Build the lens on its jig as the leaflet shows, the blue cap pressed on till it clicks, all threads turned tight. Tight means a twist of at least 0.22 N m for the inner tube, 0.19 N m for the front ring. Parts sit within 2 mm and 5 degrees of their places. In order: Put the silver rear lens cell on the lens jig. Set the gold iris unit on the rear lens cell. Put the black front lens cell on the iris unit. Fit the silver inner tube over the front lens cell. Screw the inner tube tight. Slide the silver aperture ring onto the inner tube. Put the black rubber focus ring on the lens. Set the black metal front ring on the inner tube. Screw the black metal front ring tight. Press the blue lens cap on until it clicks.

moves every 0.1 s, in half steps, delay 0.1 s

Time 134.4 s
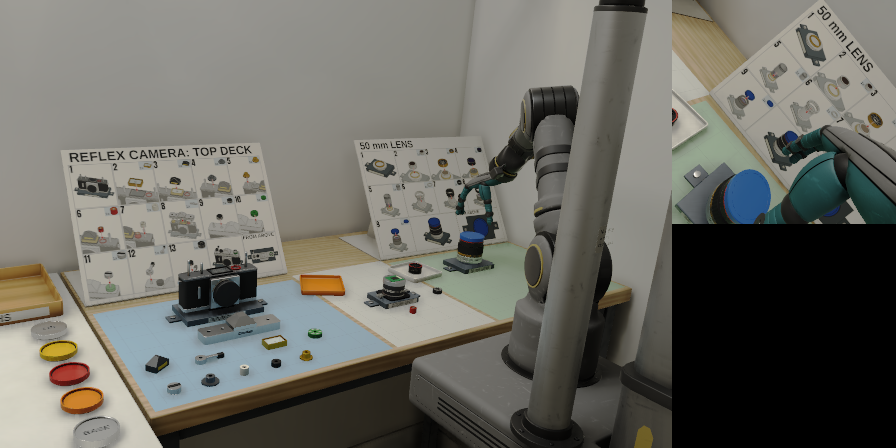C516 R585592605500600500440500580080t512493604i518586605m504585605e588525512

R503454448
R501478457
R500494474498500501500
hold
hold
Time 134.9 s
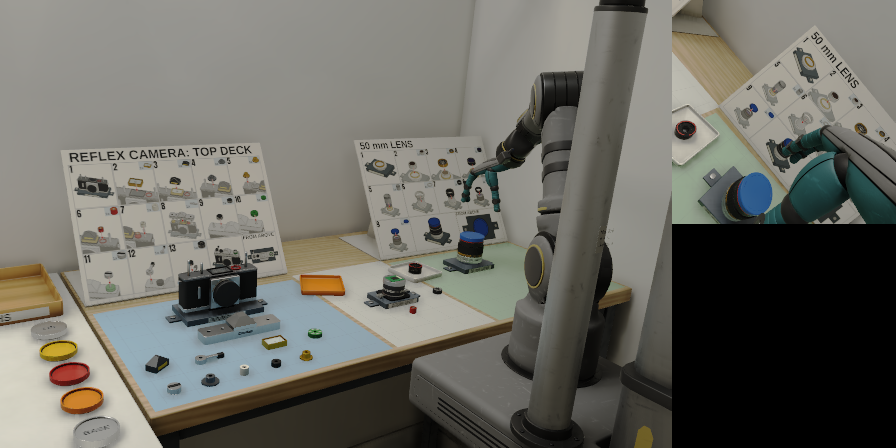C516 R586584596500600500441500580080t512493604i518586605m504585605e589519502

hold
R500500500
hold
hold
hold
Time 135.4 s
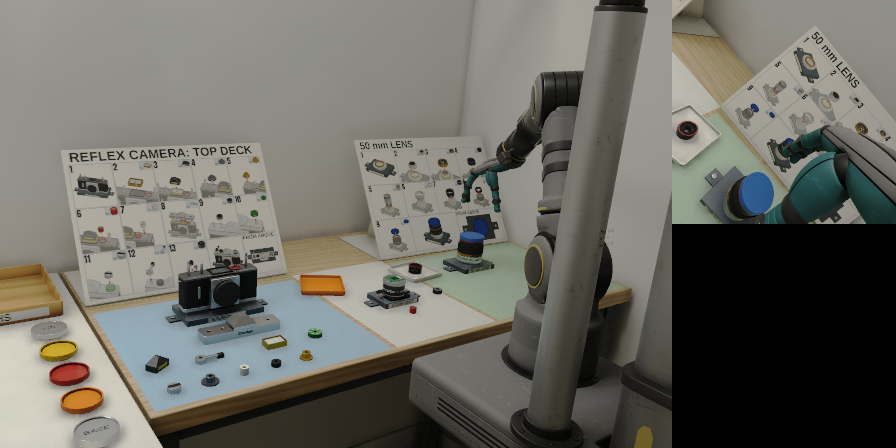C516 R586584596500600500441500580080t512493604i518586605m504585605e589519502

hold
hold
hold
hold
hold
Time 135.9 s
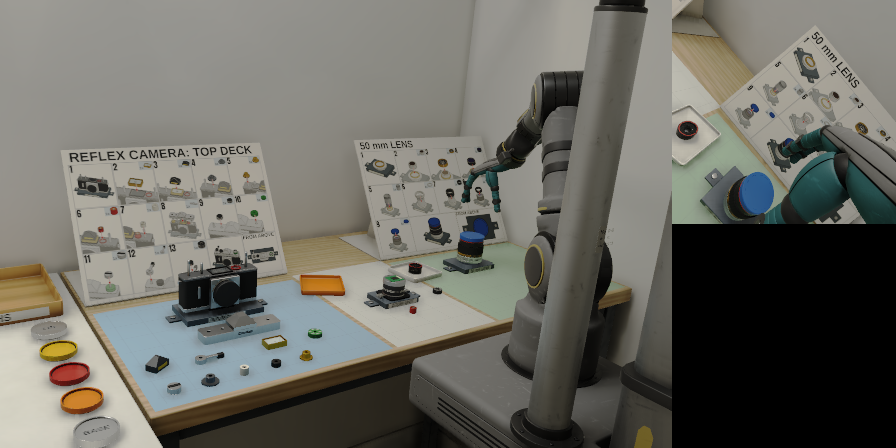C516 R586584596500600500441500580080t512493604i518586605m504585605e589519502

done
